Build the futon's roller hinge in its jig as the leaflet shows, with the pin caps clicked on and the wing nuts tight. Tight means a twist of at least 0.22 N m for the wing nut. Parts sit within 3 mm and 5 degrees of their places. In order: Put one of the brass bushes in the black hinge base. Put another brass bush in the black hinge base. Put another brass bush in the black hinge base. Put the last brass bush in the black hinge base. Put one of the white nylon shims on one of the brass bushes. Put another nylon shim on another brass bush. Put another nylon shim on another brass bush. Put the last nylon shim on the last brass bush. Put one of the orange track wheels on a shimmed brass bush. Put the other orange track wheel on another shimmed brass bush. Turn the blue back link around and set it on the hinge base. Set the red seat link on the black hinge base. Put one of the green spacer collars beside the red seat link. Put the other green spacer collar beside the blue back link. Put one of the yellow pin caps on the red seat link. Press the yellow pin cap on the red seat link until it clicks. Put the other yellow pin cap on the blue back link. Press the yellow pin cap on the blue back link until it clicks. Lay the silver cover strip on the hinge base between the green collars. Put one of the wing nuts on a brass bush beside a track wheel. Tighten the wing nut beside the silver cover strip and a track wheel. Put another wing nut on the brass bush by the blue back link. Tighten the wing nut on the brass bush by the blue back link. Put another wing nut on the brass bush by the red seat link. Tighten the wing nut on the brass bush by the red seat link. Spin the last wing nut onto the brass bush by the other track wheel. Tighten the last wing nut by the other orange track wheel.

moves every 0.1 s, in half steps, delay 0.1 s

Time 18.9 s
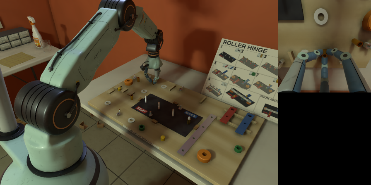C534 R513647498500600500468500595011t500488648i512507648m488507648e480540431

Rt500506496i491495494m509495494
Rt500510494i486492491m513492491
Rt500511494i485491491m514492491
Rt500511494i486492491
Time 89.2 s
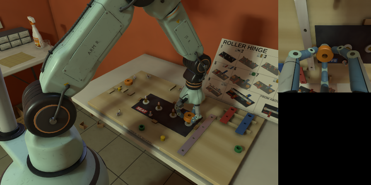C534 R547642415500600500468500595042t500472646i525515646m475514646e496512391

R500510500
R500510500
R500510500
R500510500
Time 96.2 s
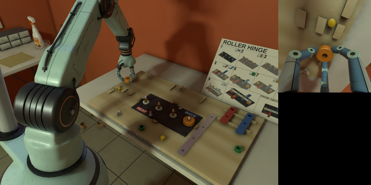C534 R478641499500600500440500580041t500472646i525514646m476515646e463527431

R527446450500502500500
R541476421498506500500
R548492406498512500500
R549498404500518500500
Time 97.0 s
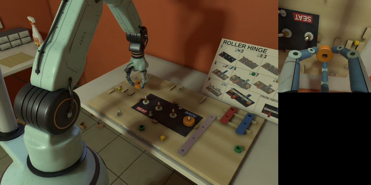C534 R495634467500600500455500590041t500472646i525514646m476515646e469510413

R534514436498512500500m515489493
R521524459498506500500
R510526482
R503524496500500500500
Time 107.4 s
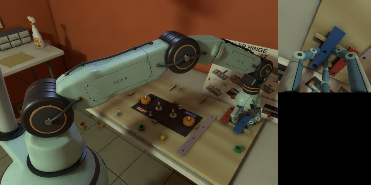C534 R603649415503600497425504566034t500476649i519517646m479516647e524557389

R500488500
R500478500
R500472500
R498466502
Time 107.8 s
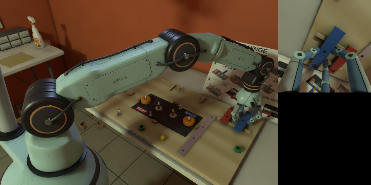C534 R603645415503600497425504566034t500476649i519517647m479516647e524555388

R493462503
R478464508
R465472513500504500500
R456480517500516500500
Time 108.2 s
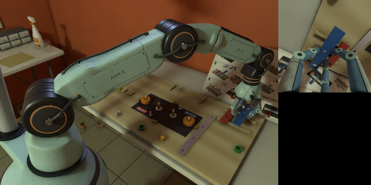C534 R600638416503600497425504566034t500476649i519517647m479516647e522549389

R453488519500530500500
R451492520500548500500
R451496518500566500500
R451498518500578502500
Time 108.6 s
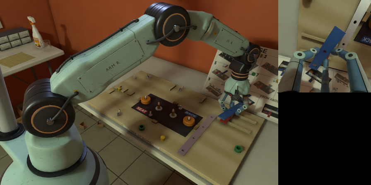C534 R590636420503600496447505585034t500476649i519517647m479516647e516538391

R451498518500584502500
R451498518500588500500
R451500520500588500500
R451498520500590500500
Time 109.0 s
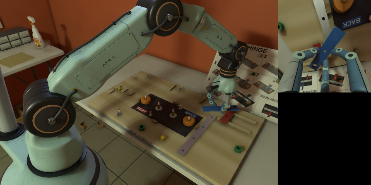C534 R579636424500600496507504600034t500476649i519517647m479516647e511532394

R451498518500590500500
R451498518500590500500
R451498518502590500500
R451498520502590500500
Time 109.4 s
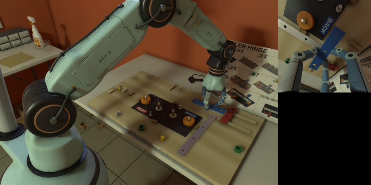C534 R567636428497600497573504568034t500476649i519517647m479516647e505525396

R451498518500588500500
R449500518500590502500
R451500518502588500500
R454500517500588500500
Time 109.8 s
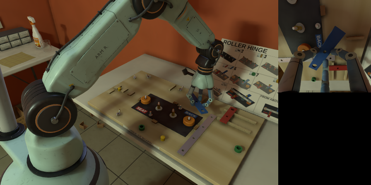C534 R556636433496600500600504508034t500476649i519517647m479516647e500520397

R454500517500588500500
R456502517500580500500
R458502516502570500500
R463506513502552500500
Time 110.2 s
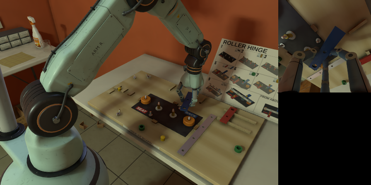C534 R547636436496600502587504451034t500476649i519517647m479516647e495516398

R469508512500536500500
R480512508500518502500
R487516505500508502500
R494518501500502500500
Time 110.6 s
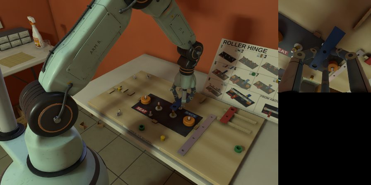C534 R542639438496600503577505436034t500476649i519517647m479516647e494516400

R500514500
R500510500
R500506500
hold
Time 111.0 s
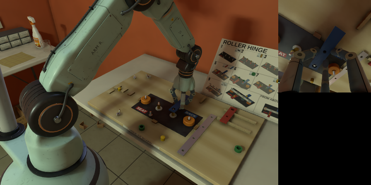C534 R542642438496600503577504436034t500476649i519517647m479516647e495517400

R500500500
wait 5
R500500500
R498502500
R498504500
R500504500
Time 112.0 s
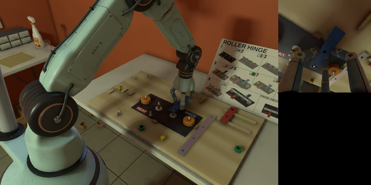C534 R541642438496600503577504436034t500476649i519517647m479516647e495517400

R500506500
R500506500
R500508500
R500508500
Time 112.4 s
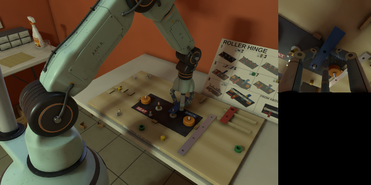C534 R541644438496600503577504436034t500476649i519517647m479516647e496518401

R500508500
R500508500
R500508500
R500508500
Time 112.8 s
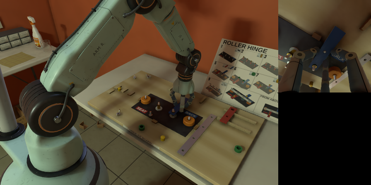C534 R541646438496600503577504436034t500476649i519517647m479516647e496520402

R500508500
R500508500
hold
R500502500
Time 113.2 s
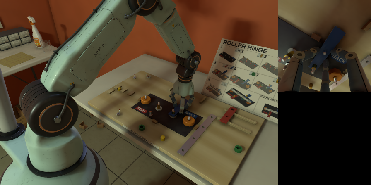C534 R541648438496600503577504436034t500476649i519517647m479516647e497521402

hold
hold
hold
R500498498t500508497i501497500m502495499
R503498496t500501500i499500500m501500500
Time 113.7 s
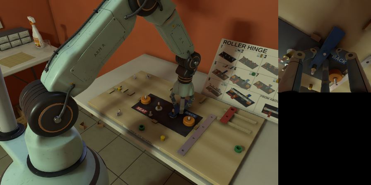C534 R541648438496600503577504436035t500475649i519517647m479516647e497521402

Rt500498500i502501500m498501500
R502496498t500496500i504502500m496502500
R502492498t500489498i511504500m489504500
R502488498t500487497i512503500m488504500
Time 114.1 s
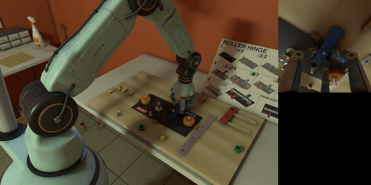C534 R542648438496600503577504436041t500472649i521518647m477517647e497521402

R502482498500498500500t500492498i507500500m493501500
R504478499500492500500t500499499i503498500m498499500
R513476497500478500500t500503500m501498500
R528478494500460500500i500498500
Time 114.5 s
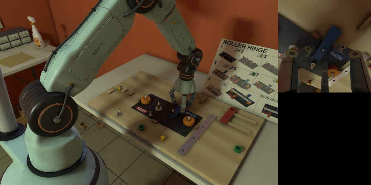C534 R543643437496600503582504443057t500463647i530519647m469519647e496518400

R541482490500440500500
R547488489500422500500
R549492490500414500500
R547496489498410500500
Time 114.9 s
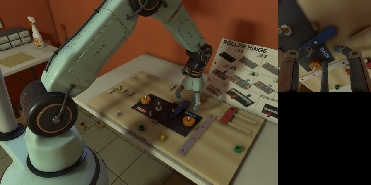C534 R552640435496600501599504485055t500465647i530518647m469518647e499520399

R550496488498408500500
R550498488500408500500
R551498488500406500500
R550500488500408500500
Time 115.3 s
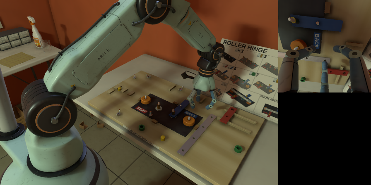C534 R564639433496600498582504558055t500465647i530518647m469518647e505526398

R551500488500406500500
R549502490498408500500
R550502488498406500500
R548502487500406500500
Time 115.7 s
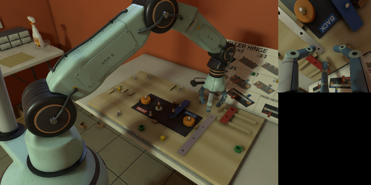C534 R573639430498600495533505594055t500465647i530518647m469518647e509531398

R543502489500408500500
R541504490500408500500
R537504491500410500500
R532506492500416500500
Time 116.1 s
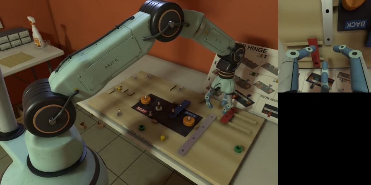C534 R583640428501600496466504594055t500465647i530518647m469518647e513537396

R526506495500432498500
R521506496500450498500
R515508497500470500500
R509510496500486500500
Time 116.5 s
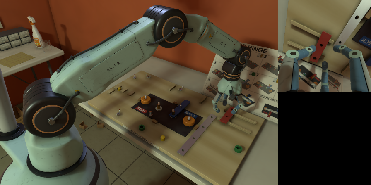C534 R588642427503600497427504568055t500465647i530518647m469518647e516541395

R505510497
R502508500
R500504500500500500500
hold
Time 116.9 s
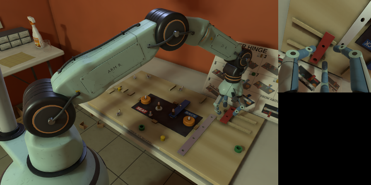C534 R589643426503600497425504566055t500465647i530518647m469518647e516543395

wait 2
Rt500496499i495497500m505497500
hold
Ri495497500m505496500
Rt500499500i494497500m506496500
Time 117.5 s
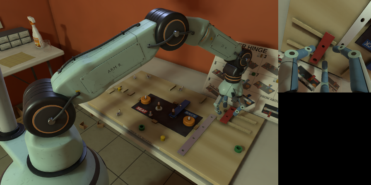C534 R589643426503600497425504566052t500462646i527516647m472516647e516543395

Ri494497500m506496500
Ri495497500
hold
hold
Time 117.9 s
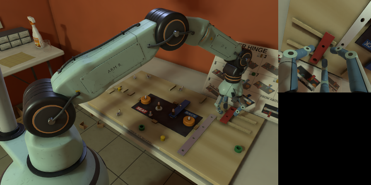C534 R589643426503600497425504566043t500461646i521513647m478512647e516543395

hold
R500508500m501500500
R500516500
R500520500
R500518500
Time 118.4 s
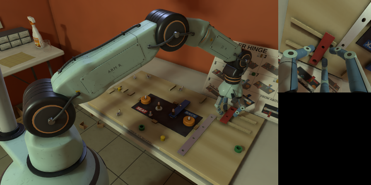C534 R589645426503600497425504566041t500461646i520512647m480512647e517544395

R500516500
R500512500
hold
hold
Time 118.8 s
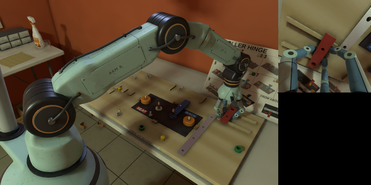C534 R589648426503600497425504566041t500461646i520512647m480512647e517545396

hold
Rt500506502
hold
Rt500506502
Rt500509500
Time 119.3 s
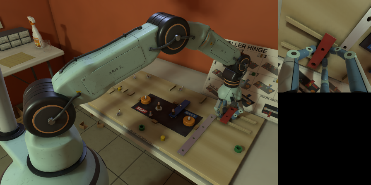C534 R589648426503600497425504566037t500466648i520512647m480512647e517545396

Rt500510499
Rt500511499
Rt500512497i500498499m500498499
Rt500514496i500496498m500496498
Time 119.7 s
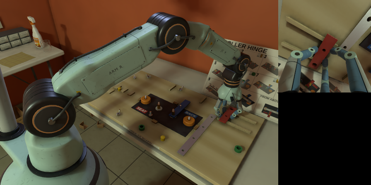C534 R589648426503600497425504566035t500471649i520514647m480514647e517545396

Rt500516495i500494498m499493498
Rt500517494i499491498m500491498
Rt500517493i498490498m501491498
Rt500517493i497490499m503490498
R500496500
R500480500
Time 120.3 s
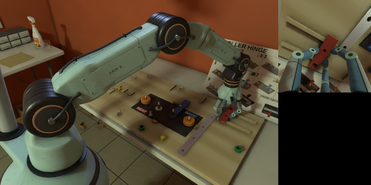C534 R589648426503600497425504566034t500474648i520515647m480514647e517545396

R496460499
R477440501
R456430503
R425446507
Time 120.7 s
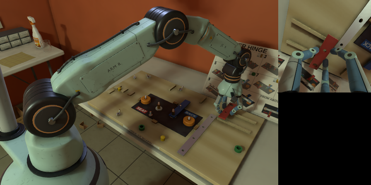C534 R586639427503600497425504566034t500474648i520515648m480514647e512535395

R400472510
R385488511
R384496509
R386500509
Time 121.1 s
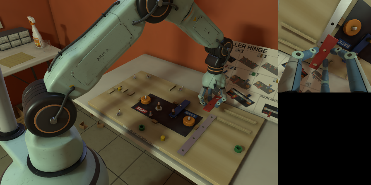C534 R568633428504600497425505566034t500474648i520515648m480514647e503521395

R390500510
R390500510
R388498509
R385498511
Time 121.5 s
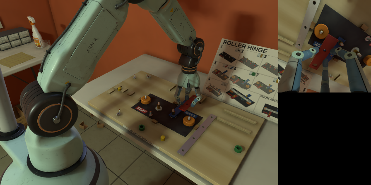C534 R540634430504600497425505566034t500474648i520515648m480514647e487508396

R385500511
R394504511
R400510508
R423524507
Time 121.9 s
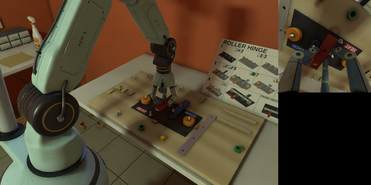C534 R519634432504600497425505566034t500474648i520515648m480514647e478503396

R450534504
R477534501
R496528501
R500516500
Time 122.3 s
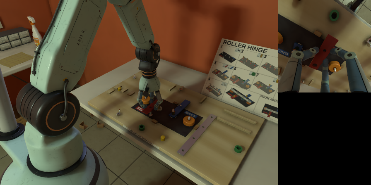C534 R507640433504600497425505566034t500474648i520515648m480514647e476503399

hold
hold
hold
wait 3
R500500500
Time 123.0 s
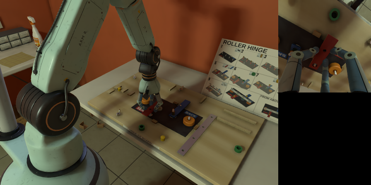C534 R507642433503600497425505566034t500474648i520515648m480514647e477505401

R500502500
R502504500
R502504500
R500506500
R500508500
